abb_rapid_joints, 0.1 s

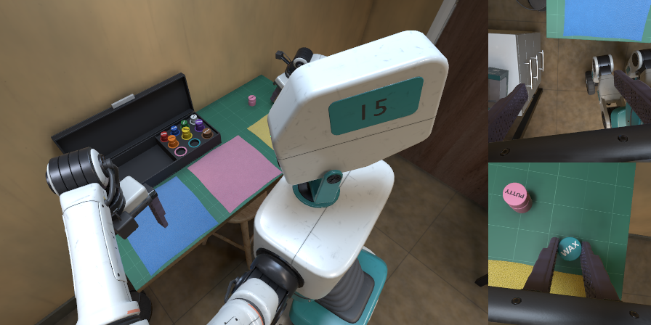R joints 123 87 -120 101 -98 70 26, 485 -521 812, 41 -8 -91, -19 -98 0, 32. L joints 6 136 26 105 -36 101 -151, 305 318 1067, 0 0 -100, 0 -100 0, 128. Torso joints 199. Base. Camera -20 366 1646, 38 -48 -79, -80 -60 -2
T_ROB_R: MoveAbsJ [122.6,87.2,-119.6,100.8,-98.4,70.2,25.7], vmax, fine, tool0;
T_ROB_R: g_MoveTo 32.4;
T_ROB_L: MoveAbsJ [5.7,135.9,25.7,105.1,-36.3,101.0,-150.5], vmax, fine, tool0;
T_ROB_L: g_MoveTo 128.0;
Set_torso [199.0];
Set_base [0.0,0.0,0.0];

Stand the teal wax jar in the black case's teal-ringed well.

T_ROB_R: MoveAbsJ [122.9,87.1,-119.2,100.8,-98.3,70.8,25.6], vmax, fine, tool0;
T_ROB_R: g_MoveTo 26.4;
Set_base [-0.2,0.0,0.0];
